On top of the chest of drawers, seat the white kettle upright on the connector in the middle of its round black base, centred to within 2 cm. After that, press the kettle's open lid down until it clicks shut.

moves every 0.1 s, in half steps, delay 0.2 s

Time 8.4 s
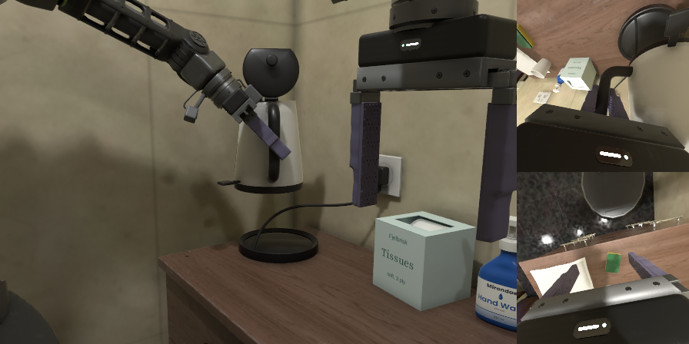C510 R536526336500600500445500584110e470443285 L516529457569573497499506600023e405454408

L481566505506512501500
L484564500506510501500
L487552492506510501500
L490536488506512501500
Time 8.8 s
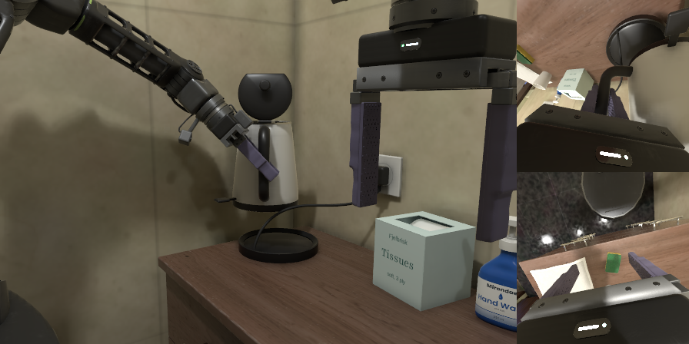C510 R536526336500600500445500584110e470443285 L511542462568572489510506599023e407459416

L492516485506512501500
L494502483506510501500
L495496481508510501500
L495494479506510499500
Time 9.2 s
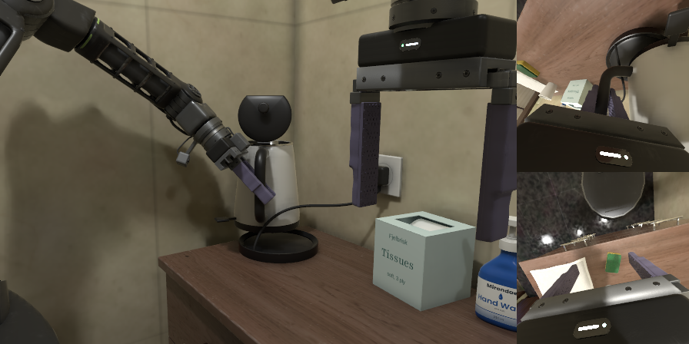C510 R536526336500600500445500584110e470443285 L509552460567572482519507598023e408463421

L494494483506510499500
L496494487506508499500
L497494490
L499494496505502497500
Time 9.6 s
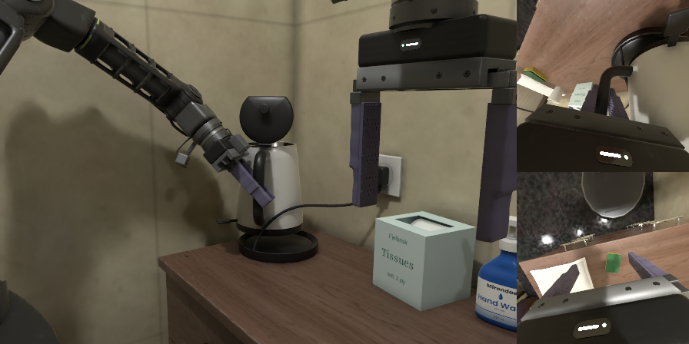C510 R536526336500600500445500584110e470443285 L508552456565573478526506596023e408463421

hold
L500494500507500497500
hold
hold
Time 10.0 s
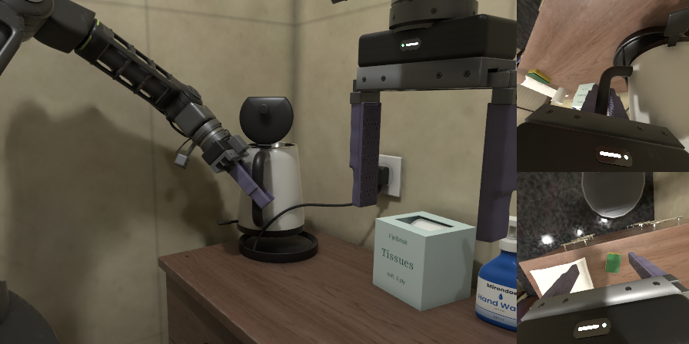C510 R536526336500600500445500584110e470443285 L508552456565572476528506596023e408464421

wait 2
L500492498
L501492496
hold
L500492498
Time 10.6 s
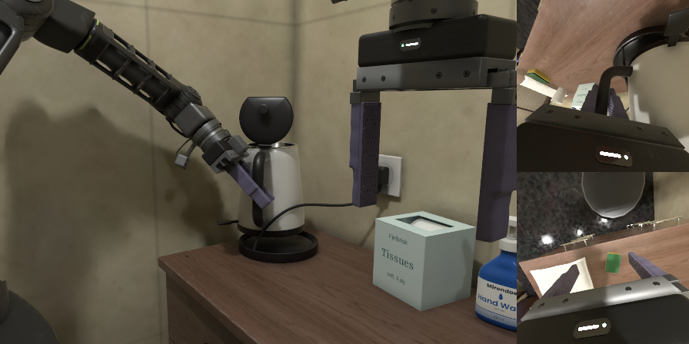C510 R536526336500600500445500584110e470443285 L508552455565572477528506596023e408463421

hold
hold
L499494496507504497500
L497496492507508497500
L495496489504508499500
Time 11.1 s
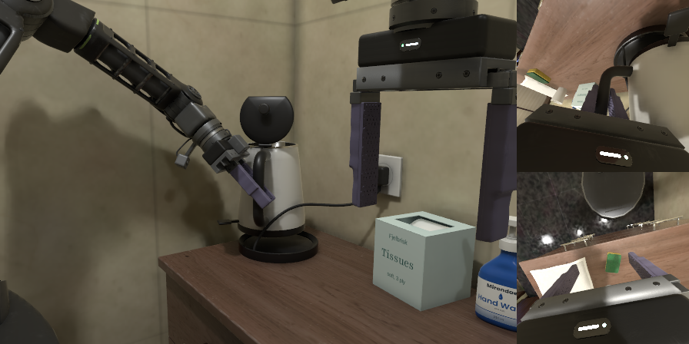C510 R536526336500600500445500584110e470443285 L508552455565572477528506596023e408463421

L493496489504508499500
L493498489506508499500
L495498489506510499500
L496498487504510499500
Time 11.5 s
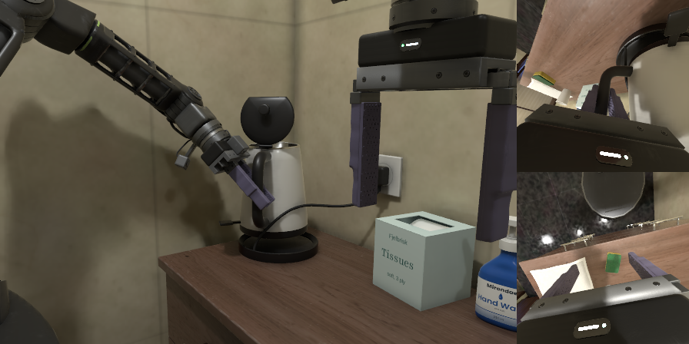C510 R536526336500600500445500584110e470443285 L508552453564572473534506594023e408464422

L496498487504508499500
L495498489506508499500
L495496489506510499500
L495496489504510499500
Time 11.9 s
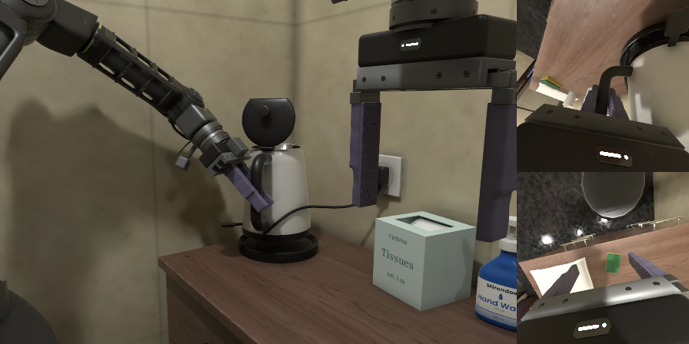C510 R536526336500600500445500584110e470443285 L507553451562572469540505591023e408465422

L497496492505506497500
L499496494505504497500
L498494498
hold
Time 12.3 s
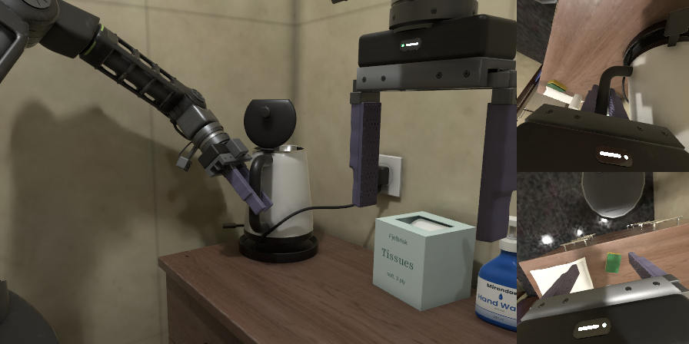C510 R536526336500600500445500584110e470443285 L506554449560572465546505589023e409466423

hold
hold
L496500499507502497500
L492506501507506497500
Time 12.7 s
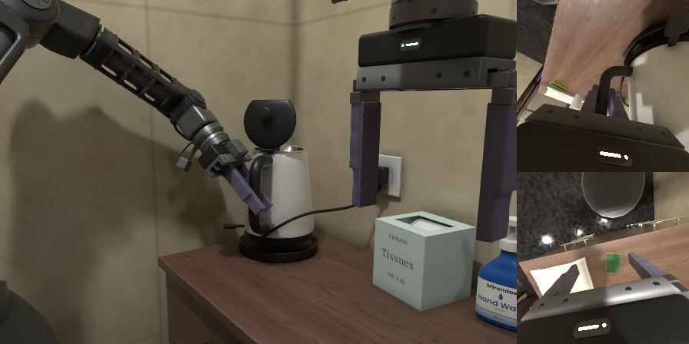C510 R536526336500600500445500584110e470443285 L506554449559572464547506588023e409466423

L492510501505506497500
L492512501504506499500
L494512499
L498512500
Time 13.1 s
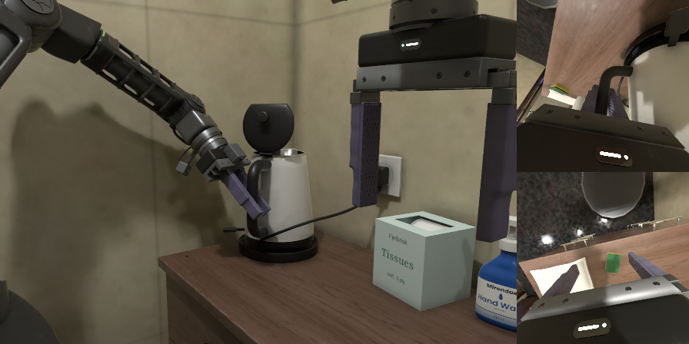C510 R536526336500600500445500584110e470443285 L505557449559572462550505586023e409467425

hold
L498500500
hold
hold
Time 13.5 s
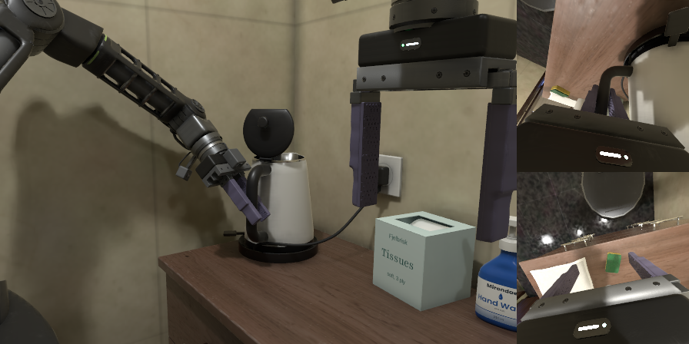C510 R536526336500600500445500584110e470443285 L504559449558572462551504586023e409469426

hold
L498494500504500499500
hold
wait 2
L498494498
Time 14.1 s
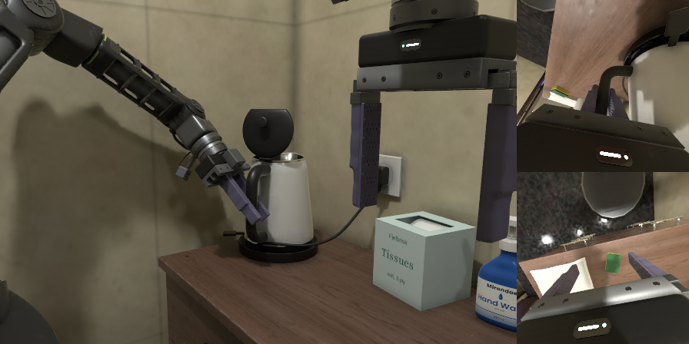C510 R536526336500600500445500584110e470443285 L504559449558572462551504586023e409469426

hold
hold
hold
L500498498500500500514
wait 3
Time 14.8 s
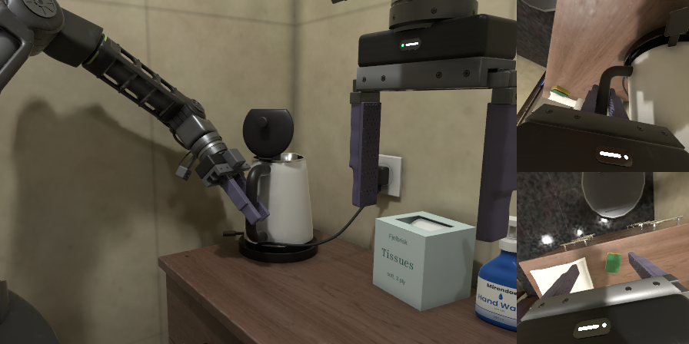C510 R536526336500600500445500584110e470443285 L504559449558572461551505586023e409469426

hold
hold
L498498500502498500500
L498500500501492504500
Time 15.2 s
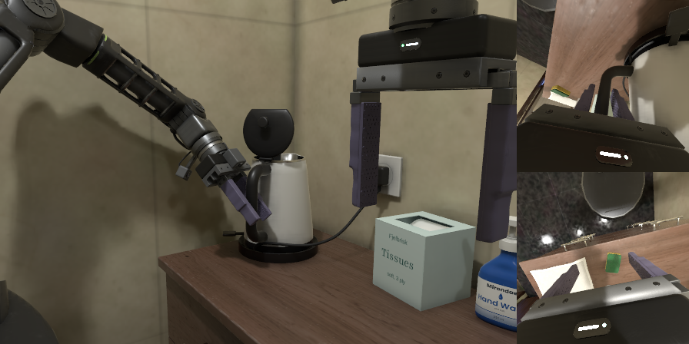C510 R536526336500600500445500584110e470443285 L504559449558572462551505586037e409469426

L500502502501486508500
L500504502502478512500
L497502504506472517500
L497500504505472519500
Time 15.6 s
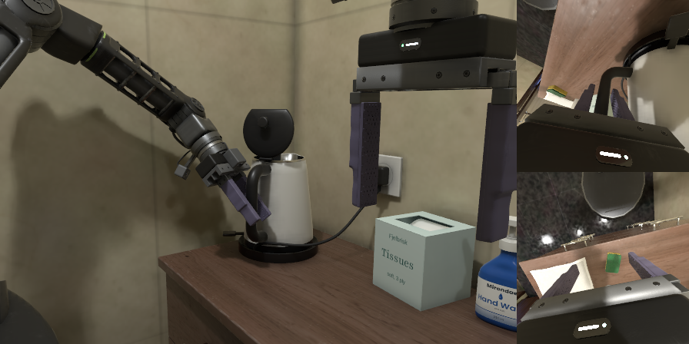C510 R536526336500600500445500584110e470443285 L504559449558574465546506589037e409467424

L495498503505472519500
L495500503507470519500
L495500503506472517500
L497498504504478513500
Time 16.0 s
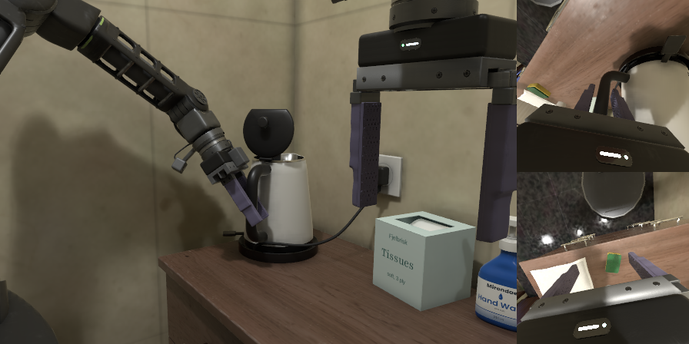C510 R536526336500600500445500584110e470443285 L504560451553582480525507596037e410461418

L498498502505484511500
L498498500
hold
L498498500500498500500
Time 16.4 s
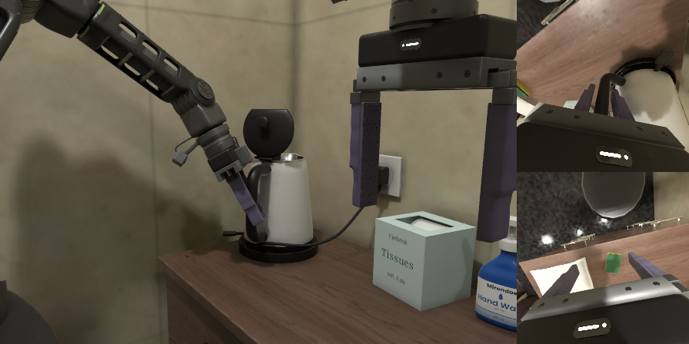C510 R536526336500600500445500584110e470443285 L503560452547588492508505600037e412458414

L498498498500498500463
L498498498
hold
hold
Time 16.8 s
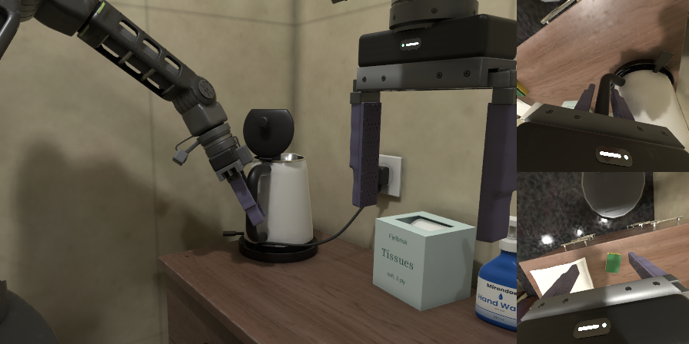C510 R536526336500600500445500584110e470443285 L503560452546589493506505600037e412457413

hold
hold
hold
hold
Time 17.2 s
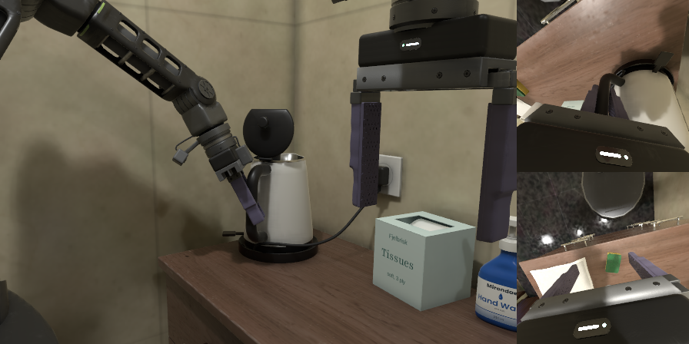C510 R536526336500600500445500584110e470443285 L503560452546588493506505600023e412457413

L498498498502502498500
L494496501504506499500
L490494503504510499500
L480494509504518499500
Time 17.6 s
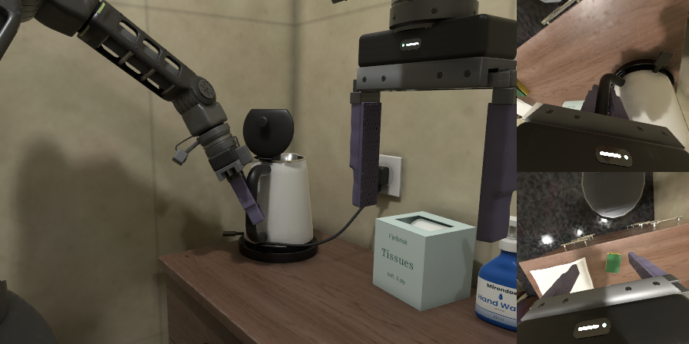C510 R536526336500600500445500584110e470443285 L503560452546588492507505600023e412458414

L476494513505524497500
L471494518505528497500
L473494518505528497500
L477496517504526499500
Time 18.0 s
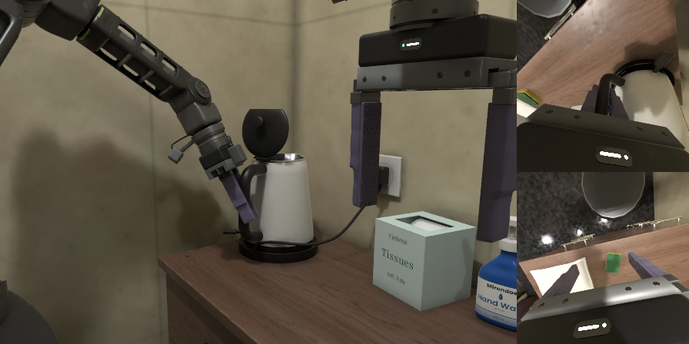C510 R536526336500600500445500584110e470443285 L499560454544588485523505597023e411459416

L480496513502522498500
L486498510502514498500
L491500507502506500500
hold
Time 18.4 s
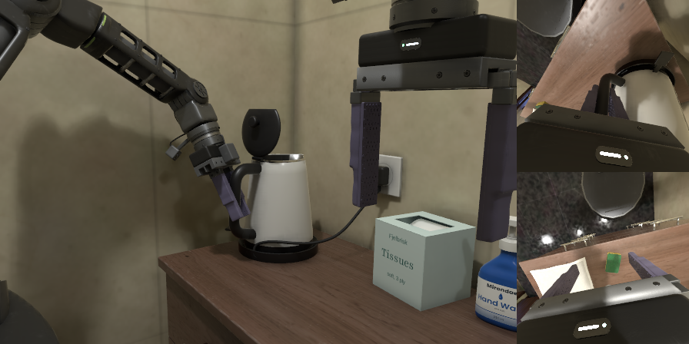C510 R536526336500600500445500584110e470443285 L494560457541588476542505591023e411463420

hold
hold
hold
L498502500502500500517
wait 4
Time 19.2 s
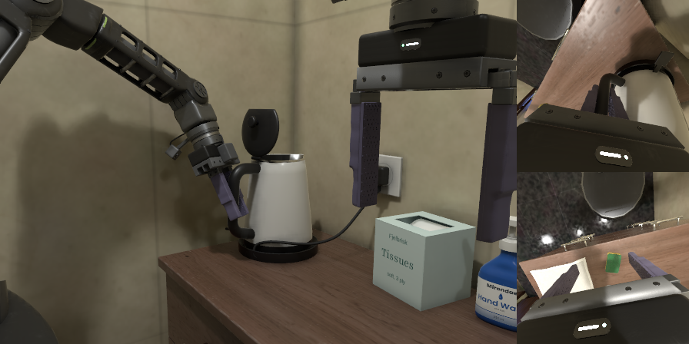C510 R536526336500600500445500584110e470443285 L493560458540588475543505590023e412464421

hold
hold
hold
L498496498500498498508
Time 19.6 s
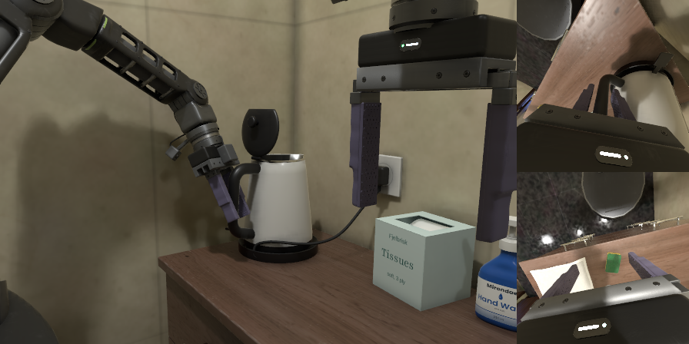C510 R536526336500600500445500584110e470443285 L493560458540589476543505590040e412464421

L494490499500494498500
L490484501500488498500
L481476503501480496500
L475470507503474494500
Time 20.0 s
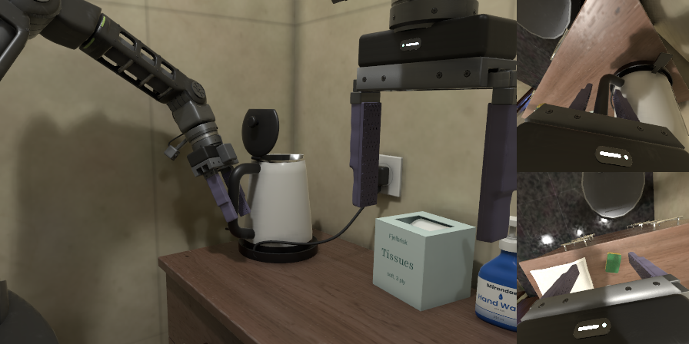C510 R536526336500600500445500584110e470443285 L493560458541588477542504591048e411463420

L473466508503472494500
L475466507501472494460
L475464509501470494460
L473464508501470494460
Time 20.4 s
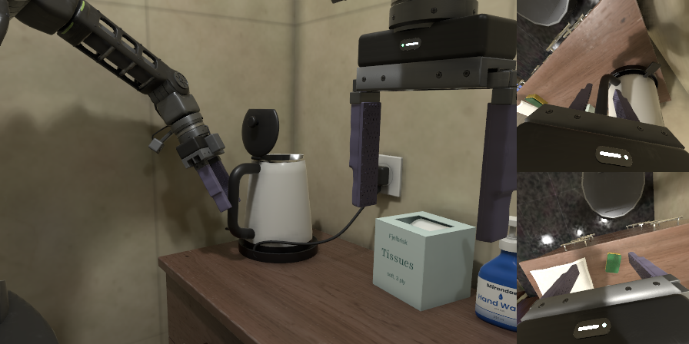C510 R536526336500600500445500584110e470443285 L488554460548587486524502597048e404457413

L475460507501470494500
L479452509503470494461
L491430509503470492500
L503410507501468492500
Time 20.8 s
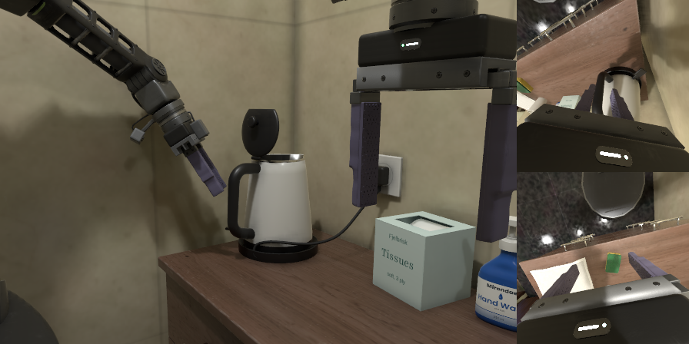C510 R536526336500600500445500584110e470443285 L483547462553585497505501600035e398451404

L513400506501468492500
L523400505501472494500
L541416498501482496500
L551436493500492498500
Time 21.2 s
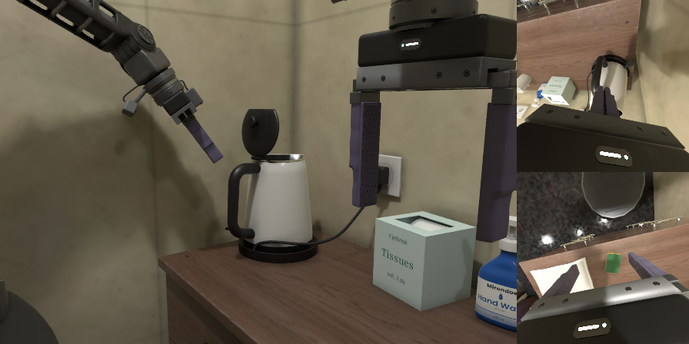C510 R536526336500600500445500584110e470443286 L483528464557581513477500597000e392447393

L546456492500496498500
L533472493
L515486494
hold
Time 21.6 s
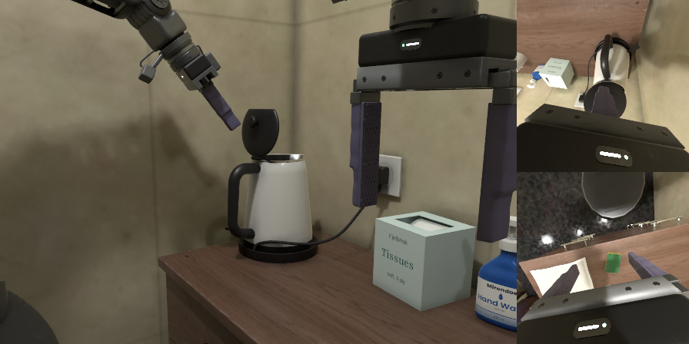C510 R536526336500600500445500584110e470443285 L493514463557580519469500595000e393447393

hold
hold
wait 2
L497500495
hold
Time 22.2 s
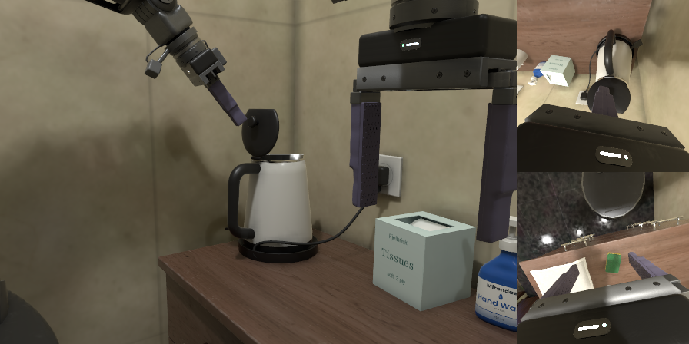C510 R536526336500600500445500584110e470443285 L495512463557580519468500595000e394447393

L498498498
hold
hold
L504498503
L513498510
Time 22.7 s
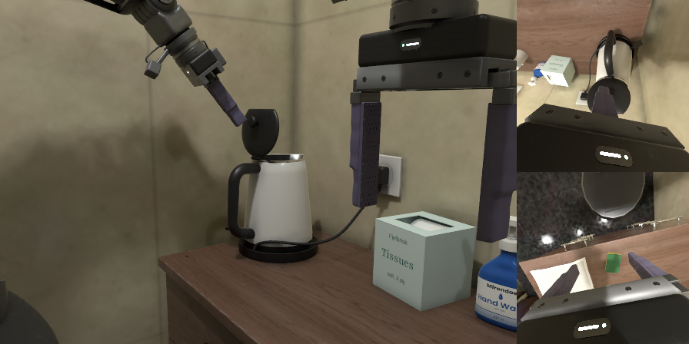C510 R536526336500600500445500584110e470443285 L494512463557580519468500595000e394447393

L522498517
L527496522
L536496529
L547498539
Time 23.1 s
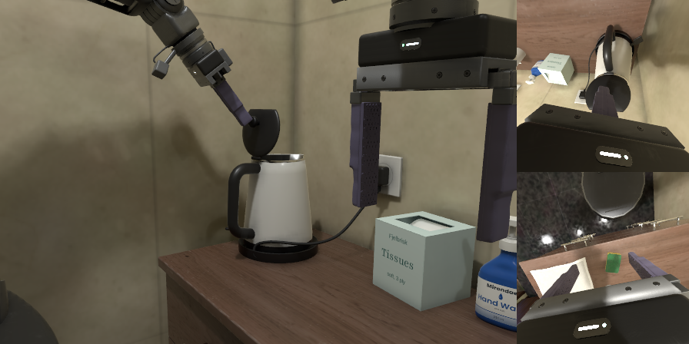C510 R536526336500600500445500584110e470443285 L498512466557580519469500595000e396448396

L552508544
L552520544
L547528537
L536532529
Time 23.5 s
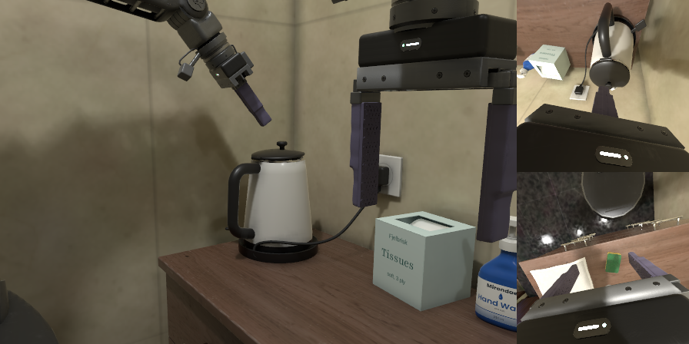C510 R536526336500600500445500584110e470443285 L509514475557580518469500595000e404452406

L525530522
L516526514
L509522505
L502516500
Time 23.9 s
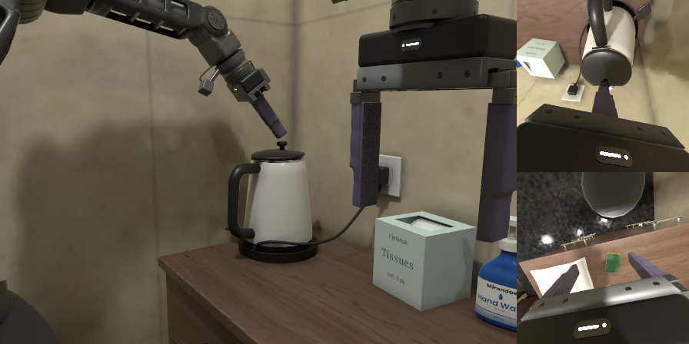C510 R536526336500600500445500584110e470443285 L517521481557580518469500595000e413458414

L498516498
hold
hold
L498520498
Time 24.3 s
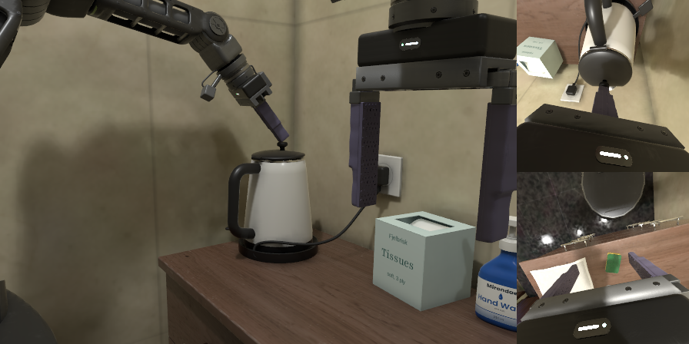C510 R536526336500600500445500584110e470443285 L517522482558579520468500595000e413459415

L498524498
L498526498
L498528498
hold
hold
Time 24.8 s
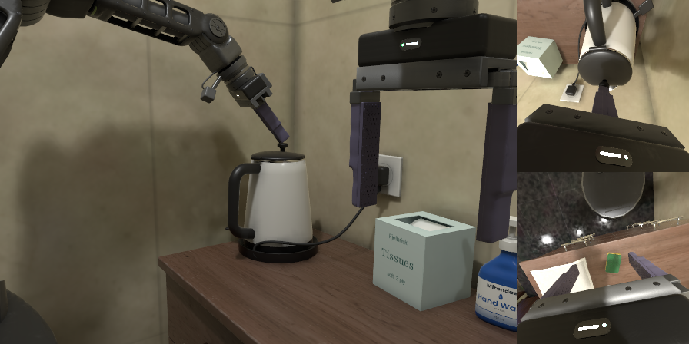C510 R536526336500600500445500584110e470443286 L517522482558579520468499595000e413459415

hold
L498516498
L496500497497500504540
L495476493497500504540
L490454488500500502540
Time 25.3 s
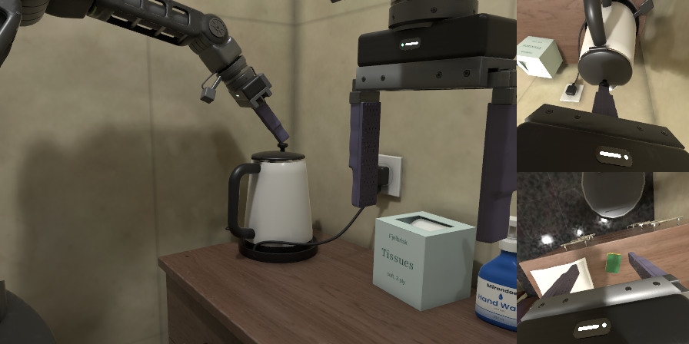C510 R536526336500600500445500584110e470443286 L517522482558579520468500595000e413459415

L476454472500500500540
L460468456500500500540
L449476444500500500540
L444480436500502500540
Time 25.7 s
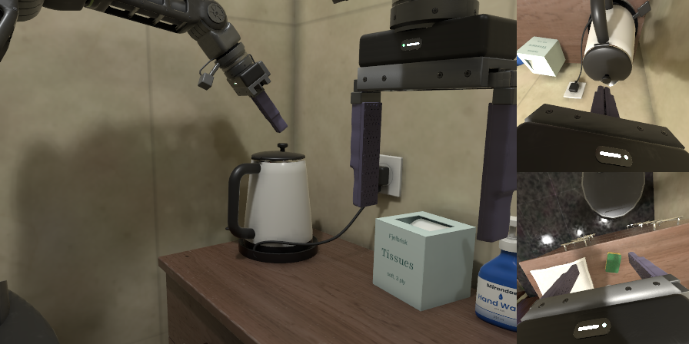C510 R536526336500600500445500584110e470443285 L515516479557580519468500595006e411456412

L444484436500502500540
L450486440498500502540
L462488456498500502540
L474492470500500500540
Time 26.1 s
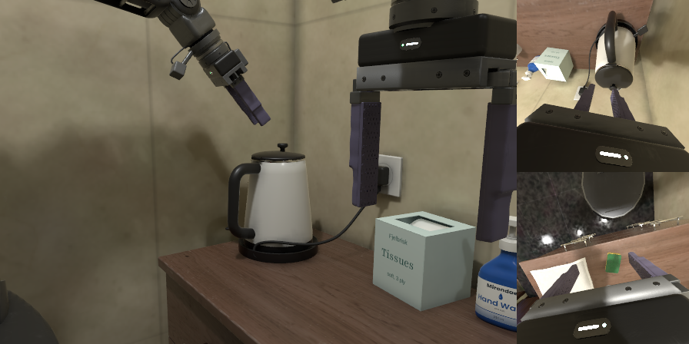C510 R536526336500600500445500584110e470443285 L504512467558579519469499595042e399449400

L486496484500500500540
L495498493500500502540
L498500498500502502532
hold
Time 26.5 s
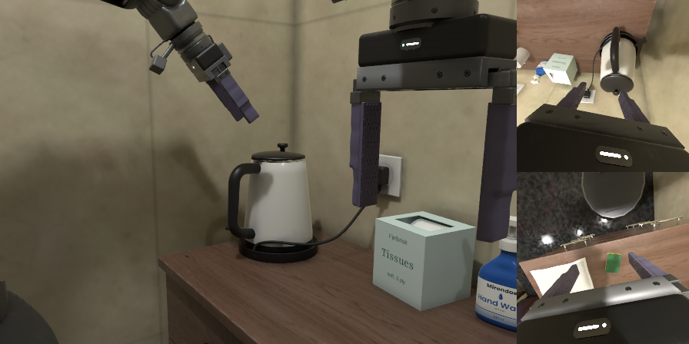C510 R536526336500600500445500584110e470443286 L498510460557580519468500595078e394447393

hold
hold
L507508491500494498460
L519522480503488496460
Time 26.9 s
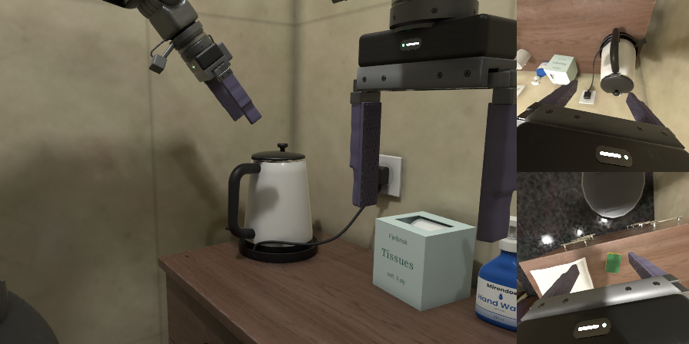C510 R536526336500600500445500584110e470443285 L497510460557580519469500595110e394447393

L533538468505482495460
L542552461507476495500
L544554458507474493500
L542552460507476493500
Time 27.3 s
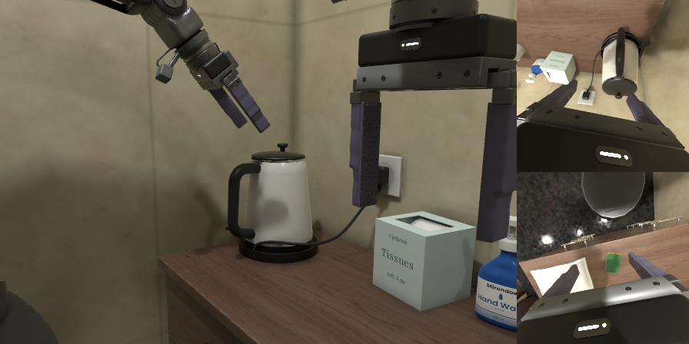C510 R536526336500600500445500584110e470443285 L502515456557578525461499592110e394447392

L542550463507476493460
L541554469505476493460
L540556475507474493460
L541562482507470491460
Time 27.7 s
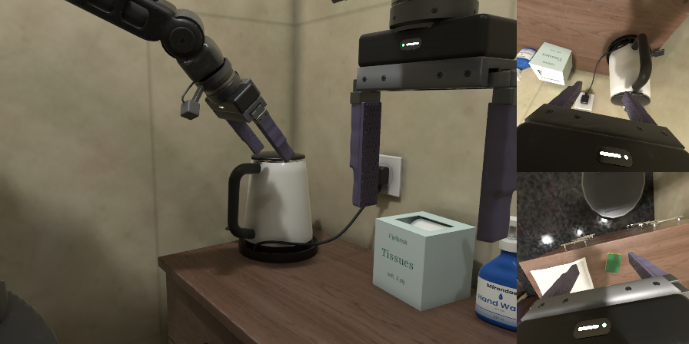C510 R536526336500600500445500584110e470443285 L511528448554574539445496583086e399447396

L544570488510468489460e587538553
L545576496510466489460
L544580506510464487460
L541582510512464488460
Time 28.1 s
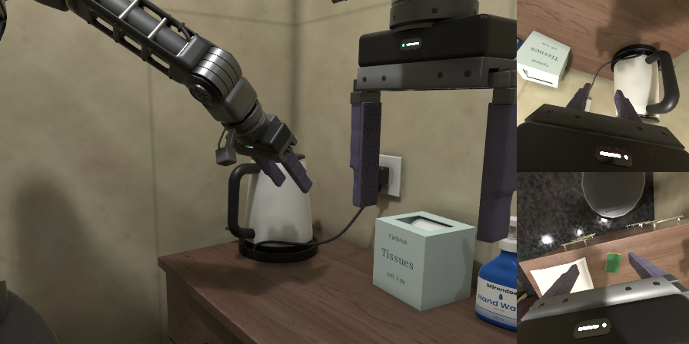C510 R536526336500600500445500584110e470443285 L521543443548569554428496569050e415453406

L538582514512464490500
L534580519509468491500
L529574524507476493500
L522564531505484495500
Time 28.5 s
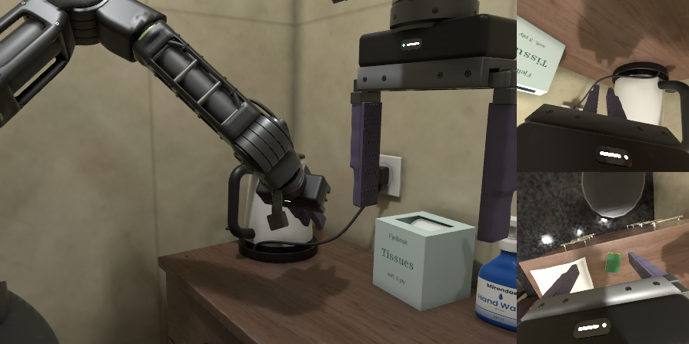C510 R536526336500600500445500584110e470443285 L531561445537561570412498547014e440468413

L515554536
L512538542
L512522546500498500500
L514508544
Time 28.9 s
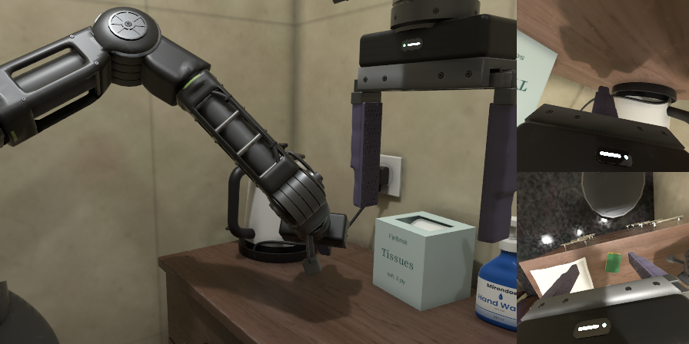C510 R536526336500600500445500584110e470443285 L537576451529557577407500536000e454482413

L512502540
L504486527
L497468508
L490454497
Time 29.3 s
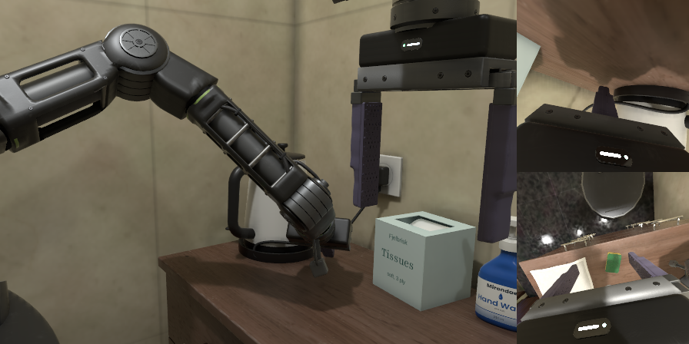C510 R536526336500600500445500584110e470443285 L540579461528557577406500535000e455487415

L485450494
L478450495
L474454500
L475462509
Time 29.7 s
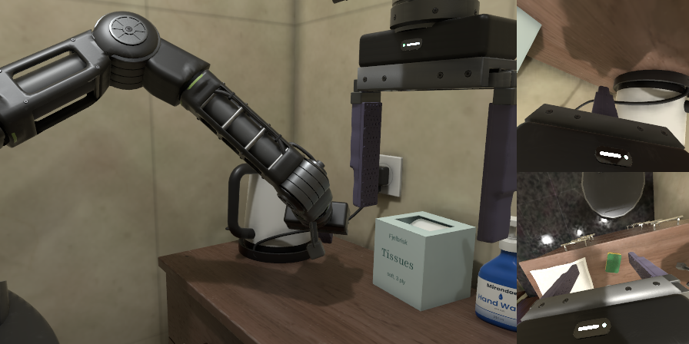C510 R536526336500600500445500584110e470443285 L539571461529557577406500535000e451481415

L480472515
L488484514500500500500
L495494507
hold
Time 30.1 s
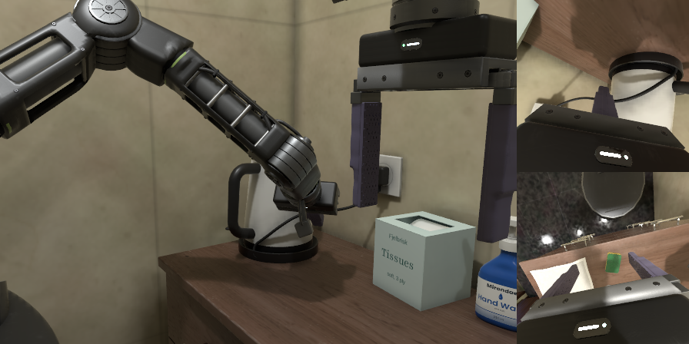C510 R536526336500600500445500584110e470443285 L534563463529557577406500535000e445475415

hold
L496498497
L494498487
L488498472500500500540e496496501
